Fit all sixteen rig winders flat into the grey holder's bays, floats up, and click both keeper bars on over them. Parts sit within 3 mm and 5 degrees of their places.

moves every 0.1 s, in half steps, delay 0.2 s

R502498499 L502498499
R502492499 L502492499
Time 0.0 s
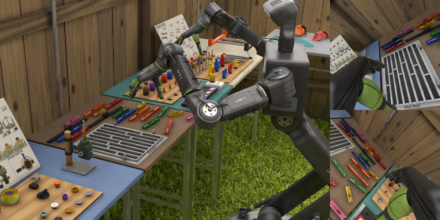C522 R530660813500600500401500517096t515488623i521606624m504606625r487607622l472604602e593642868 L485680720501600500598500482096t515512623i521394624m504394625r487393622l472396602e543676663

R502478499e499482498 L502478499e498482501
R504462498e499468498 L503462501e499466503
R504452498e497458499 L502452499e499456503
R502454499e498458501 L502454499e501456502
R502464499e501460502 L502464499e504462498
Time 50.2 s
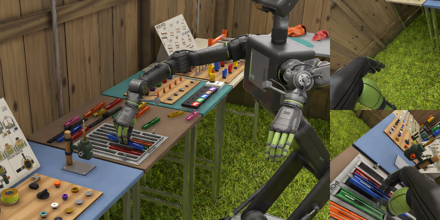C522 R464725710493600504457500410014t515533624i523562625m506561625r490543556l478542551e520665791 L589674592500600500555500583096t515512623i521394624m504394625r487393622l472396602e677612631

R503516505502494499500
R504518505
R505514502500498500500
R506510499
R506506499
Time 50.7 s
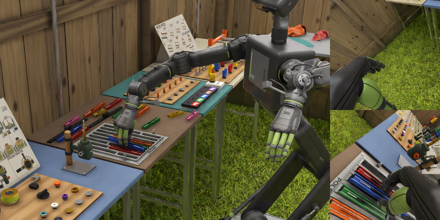C522 R464728710493600505459501409014t515533624i523562625m506561625r490543556l478542551e521666790 L589674592500600500555500583096t515512623i521394624m504394625r487393622l472396602e677612631

hold
Rt500509498i499494498
hold
hold
Rt500505498i500497499m500498499
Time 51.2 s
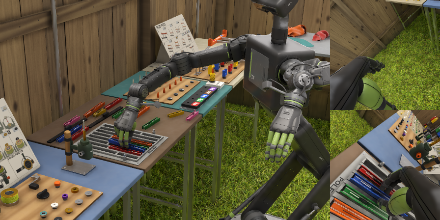C522 R465730710493600504460501409014t514532624i523561625m506561625r490543556l478542551e521667790 L589674592500600500555500583096t515512623i521394624m504394625r487393622l472396602e677612631

Rt500501500i500501500m500501500
Rt500498500i500503500m500503500
R503498503
hold
hold
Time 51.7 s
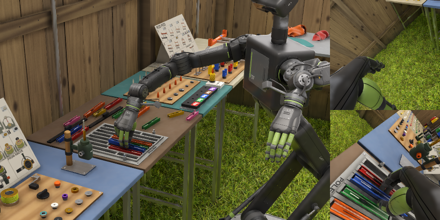C522 R465730710493600504460501409018t514531625i523564625m506563625r490543556l478542551e521667790 L589674592500600500555500583096t515512623i521394624m504394625r487393622l472396602e677612631

R501488502
R501470502t501498500
R503456507500492500500r500499502l500499501e493474510
R511458515500478500500r500498504l500499504
R522470527499470498500r500499503l500499503
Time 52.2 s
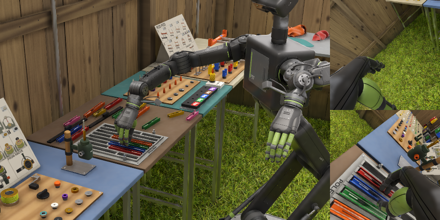C522 R465726710493600504460501408019t515530624i523564625m506564625r490543556l478542551e521666791 L589674592500600500555500583096t515512623i521394624m504394625r487393622l472396602e677612631

R534484544499468498500r500499506l501499505
R546494560499468498500i501500500
R560498576499466498500r500500504l500500503
R566498584499466498500r500500502l500500502
R569498587500466496500r500500502
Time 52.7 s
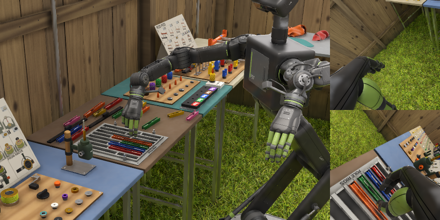C522 R474721721493600502487501401020t515529624i524564625m506564625r490541563l478540557e521664802 L589674592500600500555500583096t515512623i521394624m504394625r487393622l472396602e677612630

R568498585500466496500e530496579
R567500583501468497500l501500501e533492575
R568500585501468497500e538496573
R569500587500466496500r500499501l501499501e540494567
R566500586500466496500e540488563
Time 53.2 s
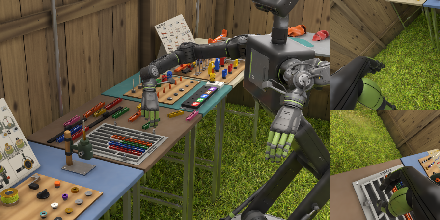C522 R492721743494600500519501402020t515529624i524564625m506564625r490541565l479540559e530664825 L589674592500600500555500583096t515512623i521394624m504394625r487393622l472396602e677612630

R566500586503466497500
R568500585503466497500
R568500585503466497500
R566500586503466497500
R566500584501468497500
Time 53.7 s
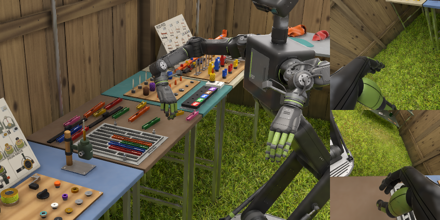C522 R511721766497600499549501413020t515529624i524564625m506564625r490540566l479539560e541662842 L589674592500600500555500583096t515512623i521394624m504394625r487393622l472396602e677612630

R567500583501468497500
R568502585503466497500
R560502578503466497500
R550500565503466497500
R538504549503468497500
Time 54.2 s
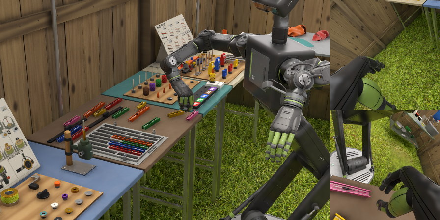C522 R529721788499600499573500432020t515529624i524564625m506564625r490540566l479539560e556656855 L589673592500600500555500583096t515512623i521394624m504394625r487393622l472396602e677612630

R524512533504468498500
R513518518504474498500
R504522505
R500520500
R500510500500500500500
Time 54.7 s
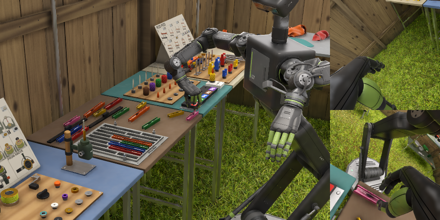C522 R537724798501600501589500454020t515529624i524564625m506564625r490540566l479539560e561654858 L589673592500600500555500583096t515512623i521394624m504394625r487393622l472396602e677612630

hold
hold
R498498501
R497508499t500496500i500504500m500504500
R497528497500498500500
R497536499
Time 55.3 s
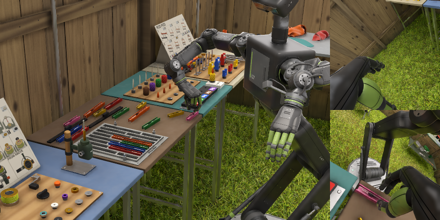C522 R537726798501600501589500454020t515529624i524564625m506564625r490540566l479539560e560655858 L589673592500600500555500583096t515512623i521394624m504394625r487393622l472396602e677612630

R497528499
R498514501m500501500
R500504500
R500500500
hold
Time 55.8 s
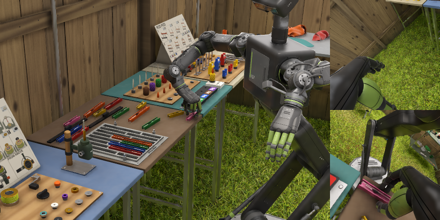C522 R537732798501600501589500455028t515526624i524568625m506568625r490540566l479539560e558658856 L589673592500600500555500583096t515512623i521394624m504394625r487393622l472396602e677612630

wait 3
R499500498
hold
R497500499
hold
hold
Rt500505500i500496500m500495500
hold
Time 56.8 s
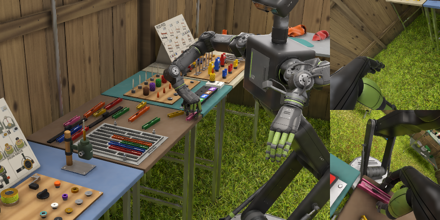C522 R536733798501600501589500455028t515525624i524568625m506568625r490540566l479539560e558658856 L589673592500600500555500583096t515512623i521394624m504394625r487393622l472396602e677612630

Ri500496500m500495500
Rt500504500i500496500m500495500
Ri500496500m500495500
Rt500504500i500496500m500495500
Rt500501499i499500500m500499499
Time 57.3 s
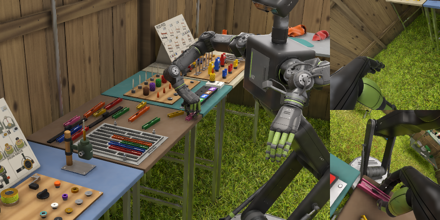C522 R536733798501600501589500455017t515531624i524563625m506562626r490540566l479539560e558658856 L589673592500600500555500583096t515512623i521394624m504394625r487393622l472396602e677612630

R500500500t500506498i499499499m500498498r500500499l500500499
Rt501511497i499497499m500496498r500500497l500500497
Rt501512497i499495499m499494498l501500497
R500494500r500500497
R500474500i499494498r500500497l501501497
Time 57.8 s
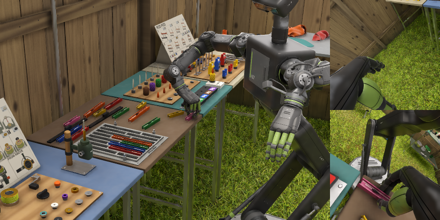C522 R536733798501600501589500455014t515532624i524562625m507561625r490540564l479539558e558658856 L589673592500600500555500583096t515512623i521394624m504394625r487393622l472396602e677612630

R499454498500502500500r500500497
R495450494498516501500r500500497l500500498
R487460486498530501500r500500497l500500498
R476472472498536501500
R465482457496538502500e489496494
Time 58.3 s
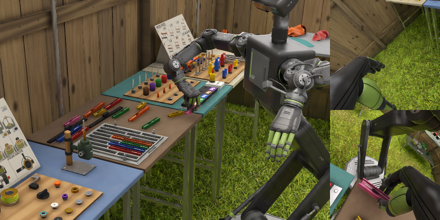C522 R535724797500600500585500448014t515532624i523561625m506560625r490540560l479539554e560655858 L589673592500600500555500583096t515512623i521394624m504394625r487393622l472396602e677612630

R452490443496538502500t500511497i500495499r500501498l500501498
R442496432498536501500
R440498428499536503500
R439498427497538503500r499501499l500501499
R440498428497538503500
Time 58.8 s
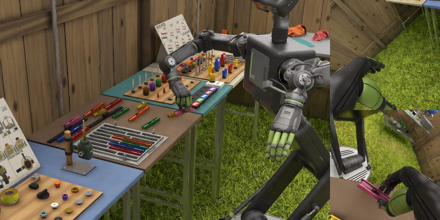C522 R523721782499600499562500422014t515532624i524561625m506561626r491540557l479540552e555656855 L589673592500600500555500583096t515512623i521394624m504394625r487393622l472396602e677612630

R440498428497536503500
R441498426497536503500r500502499l500501500e460510461
R442498428500538504500
R440498428500538504500
R440500428499538503500
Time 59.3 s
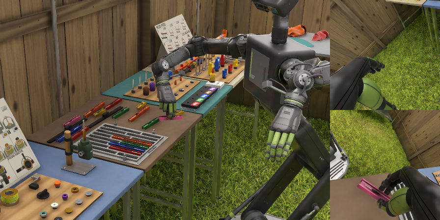C522 R507721762496600499532500405014t515532624i524561625m506561626r490542556l478542551e544661845 L589673592500600500555500583096t515512623i521394624m504394625r487393622l472396602e677612630

R440500428500536504500
R442498428500536504500
R442498428500538504500
R444498431500538504500e465498439
R451498441500536504500e470494445
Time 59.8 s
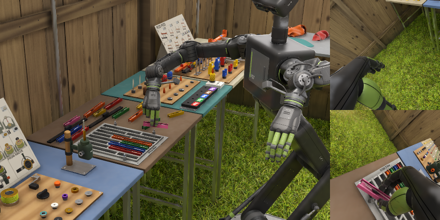C522 R490721742494600501497501400014t515532624i524561625m506561626r490543556l478542551e533664831 L589674592500600500555500583096t515512623i521394624m504394625r487393622l472396602e677612630

R458498453500536504500
R471504467502538504500
R484510481502534504500
R495520494501522502500
R500524500
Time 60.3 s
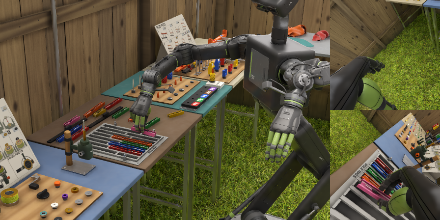C522 R479722729492600505463502407014t515532624i524561625m506561626r490543556l478542551e525664817 L589674591500600500555500583096t515512623i521394624m504394625r487393622l472396602e677612630

R502518504
hold
hold
hold
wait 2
R500496504
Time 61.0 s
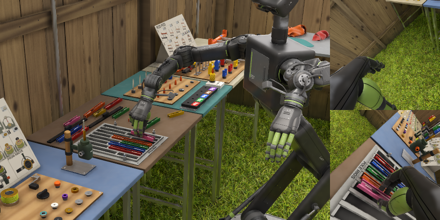C522 R479726728492599506457502410014t515532624i524561625m506561626r490543556l478542551e525666815 L589674591500600500555500583096t515512623i521394624m504394625r487393622l472396602e677612630

hold
R502496504
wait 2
R498508501498498501500
R498516501498494501500
R501518502
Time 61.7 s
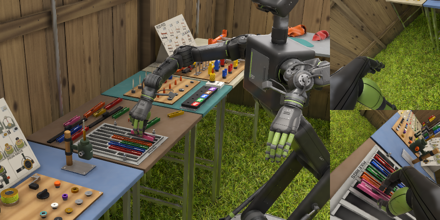C522 R479726729491599506457502410014t515532624i524561625m506561626r490543556l478542551e525666815 L589674592500600500555500583096t515512623i521394624m504394625r487393622l472396602e677612630

R504514500
R506512499
R506508499
R504502500
hold
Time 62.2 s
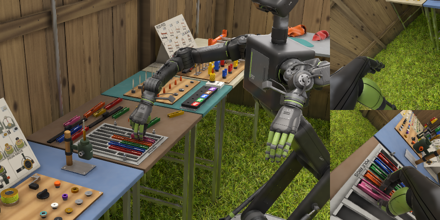C522 R479730728491599505460501409014t515532624i524561625m506561626r490543556l478542551e526668815 L589674592500600500555500583096t515512623i521394624m504394625r487393622l472396602e677612630

hold
Rt500505499i499497499m500497499
Rt501500500i500500501m500499500
Rt500498500i500502500m500502500
Rt500498500i500503500m500503500
hold
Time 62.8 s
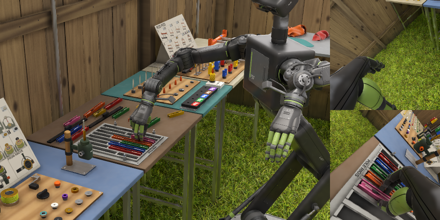C522 R479730728491599505460501409016t514531624i524562626m506561626r490543556l478542551e526668815 L589674592500600500555500583096t515512623i521394624m504394625r487393622l472396602e677612630

hold
R502488504
R501466502
R499458507500508500500m500501500r500498502l500499502
R494466516497520499500t501500500r500499504l500499503
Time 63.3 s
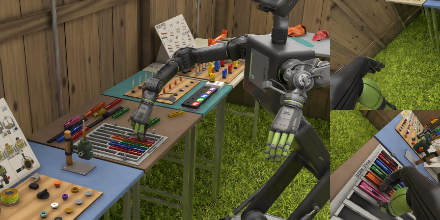C522 R480729728491599505460501409020t514529624i524564626m506564626r490543556l478542551e526668815 L589674592500600500555500583096t515512623i521394624m504394625r487393622l472396602e677612630

R489480529499528498500r500497505l501498505e505486520
R482490546499532498500r500499506l500499503e507488525
R476496566499534498500l501498503
R470500582499532498500r500501503l501499503
R465498591497532499500r500500502l501499503
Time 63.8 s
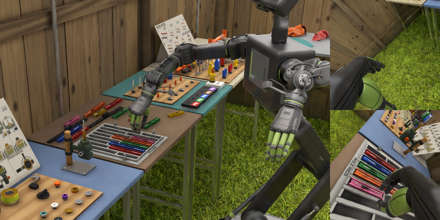C522 R476723735493600506440501420020t515529624i524564626m506565626r490540562l478540556e527664819 L589674591500600500555500583096t515512623i521394624m504394625r487393622l472396602e677612630

R464498594497532499500r500500502
R464498594499532498500l500500501
R463498592499532498500r500500501l500500501
R463498592497532499500e520488533
R463498592498532501500e518488529
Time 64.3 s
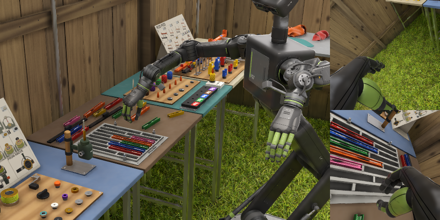C522 R467723760497600506419501441020t515529624i524564626m506565626r490540566l479539559e533663831 L589674592500600500555500583096t515512623i521394624m504394625r487393622l472396602e677612630

R463498592500532500500e515490524
R465498591499532498500e514492520
R463498592497532499500
R463498592498532501500
R463498592498532501500
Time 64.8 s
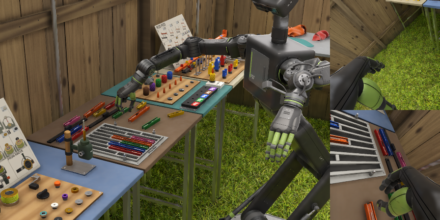C522 R457723784499600505405501468020t515529624i524564626m506565626r490540566l479539560e538661839 L589674592500600500555500583096t515512623i521394624m504394625r487393622l472396602e677612630

R465498591498532501500
R466498593500534500500
R465498591500534500500
R465498591498532501500
R463500592498532501500e488494488
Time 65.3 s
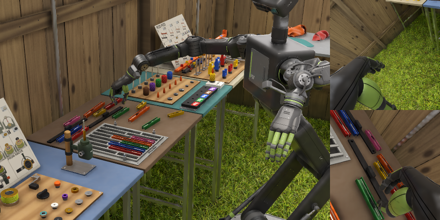C522 R447722809501600503400501499020t515529624i524564626m506565626r490540566l479539560e540660841 L589674592500600500555500583096t515512623i521394624m504394625r487393622l472396602e677612630

R466498584498532501500
R472496568498532501500
R481502553498532501500
R487510535498532501500
R494516520501526502500
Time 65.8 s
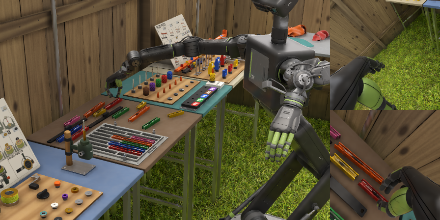C522 R439723831501600500404501529020t515529624i524564626m506565626r490540566l479539560e537660837 L589673592500600500555500583096t515512623i521394624m504394625r487393622l472396602e677612630

R499522507
R501518502
hold
R502498499500500500500
hold
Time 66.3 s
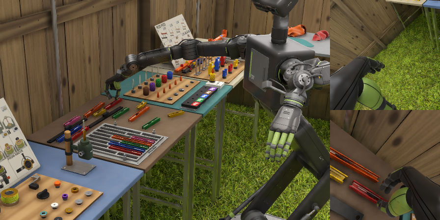C522 R437727835501600500409500542020t515529624i524564626m506565626r490540566l479539560e534662833 L589674592500600500555500583096t515512623i521394624m504394625r487393622l472396602e677612630

hold
hold
R500498500
R501498497
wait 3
R503512501t500496500i500504500m500504500
R504526500
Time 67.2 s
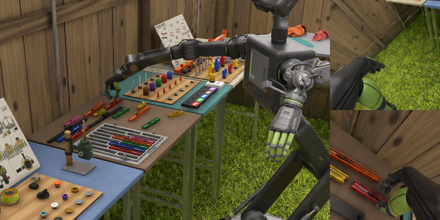C522 R437727834501600500409500542020t515529624i524564626m506565626r490540566l479539560e534662833 L589674592500600500555500583096t515512623i521394624m504394625r487393622l472396602e677612630

R504528498
R503520501
R500508500
hold
hold
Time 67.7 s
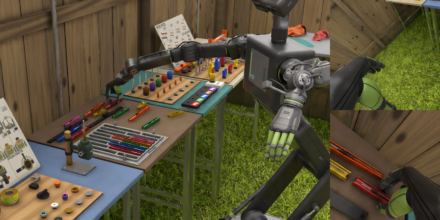C522 R438733834501600500409501543028t515526624i524568626m506569626r490540566l479539560e534665832 L589674592500600500555500583096t515512623i521394624m504394625r487393622l472396602e677612630

hold
Rt500506500i500494500m500494500
hold
Rt500506500i500494500m500494500
Rt500505500i500493500m500494500
Rt500499500i500494500m500494500
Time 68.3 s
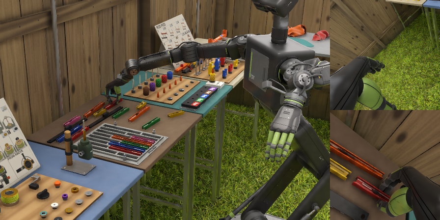C522 R438733834501600500409501542018t515530624i524563626m506563626r490540566l479539560e534665832 L589674592500600500555500583096t515512623i521394624m504394625r487393622l472396602e677612630

Rt501504499i500498499m500498499
Rt501510497i499498498m500498497r500500498l500501498
Rt502515495i499497498m500497497r500500497l501500497
R502486499t501513496i499495498r500500497l501500497
R502462499t501511497i499493498m500494498r500500497l501501497
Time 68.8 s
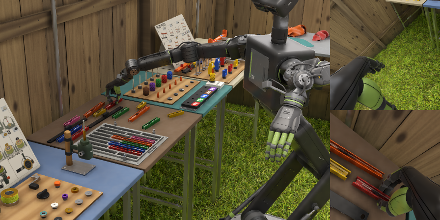C522 R438733834501600500409501542015t515532624i524561626m506561625r490540565l479539558e534665832 L589674592500600500555500583096t515512623i521394624m504394625r487393622l472396602e677612630

R503446497500492500500r500500497l501500498
R508450488500478500500r500500497l500500498
R513464472502468499500r500500497l500500498
R519472456502466499500
R528482436502466499500i499494498r500501497l500501498e518486525
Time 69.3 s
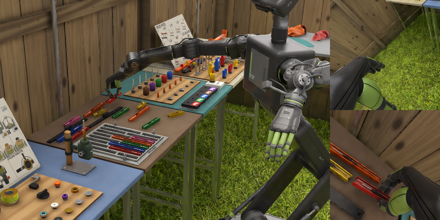C522 R439724832501600501405501533014t515532624i524561625m506561625r490540560l479539554e536662836 L589674592500600500555500583096t515512623i521394624m504394625r487393622l472396602e677612630

R535492420502464499500e516488521
R539496409500464500500
R541498408500466500500r499501499l500501499
R540498406500466500500
R539498409502466499500
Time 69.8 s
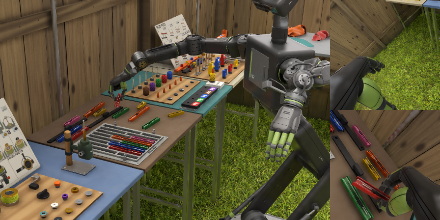C522 R447721812500600503400500500014t515532624i524561625m506561625r490541557l479540552e540659842 L589674592500600500555500583096t515512623i521394624m504394625r487393622l472396602e677612630

R541500408502466499500r500501499
R541500408500466500500
R541500408500464500500e488498488
R540498406502464499500
R538496407501466502500
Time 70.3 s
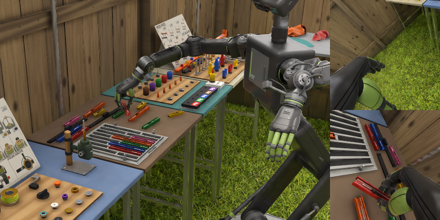C522 R458721787499600504405501468014t515532624i524561625m506561625r490542556l478541551e540660841 L589674592500600500555500583096t515512623i521394624m504394625r487393622l472396602e677612630

R539498409501466502500
R540500411500466500500
R539498409500466500500
R539498409500466500500
R539498409501466502500e475502461
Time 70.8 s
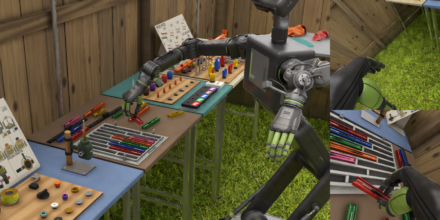C522 R468721762497600505420501439014t515532624i524561625m506561625r490542556l478541551e535661835 L589674592500600500555500583096t515512623i521394624m504394625r487393622l472396602e677612630

R537498419501466502500
R533498429501464502500
R525502449501466502500
R514506469501466502500
R508514485500474500500
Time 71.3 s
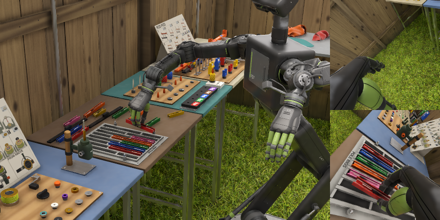C522 R477721740494600505445501417014t515532624i524561625m506561625r490542556l478541551e529663825 L589674592500600500555500583096t515512623i521394624m504394625r487393622l472396602e677612630

R505522496
R501522502
R500510504498500501500
hold
R501498502
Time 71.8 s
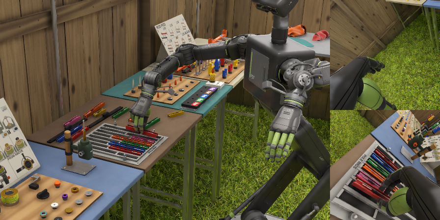C522 R479725736493600504457501410014t515532624i524561625m506561625r490542556l478541551e528665822 L589674592500600500555500583096t515512623i521394624m504394625r487393622l472396602e677612630

hold
R501502502
R502510504502500499500
R502516504
R503516501
R504512500
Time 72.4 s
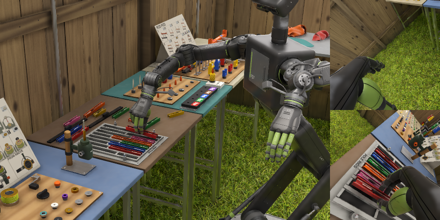C522 R479727736493600504458501409014t515532624i524561625m506561625r490542556l478541551e528666822 L589674592500600500555500583096t515512623i521394624m504394625r487393622l472396602e677612630

R506508499
R506504499
hold
hold
Rt501509498i499496499m500496499
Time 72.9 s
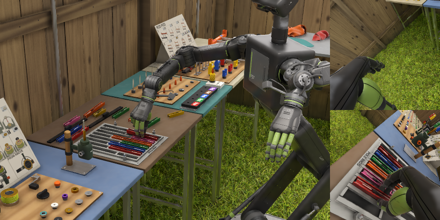C522 R480730736493600505458501409014t515532624i524561625m506561625r490542556l478541551e528667821 L589674592500600500555500583096t515512623i521394624m504394625r487393622l472396602e677612630

Rt500503500i500499500m500499500
R503498501t500499500i500501500m500501500
Rt500497500i500503500m500503500
hold
hold
R501496502t501500500r500499502l500499502
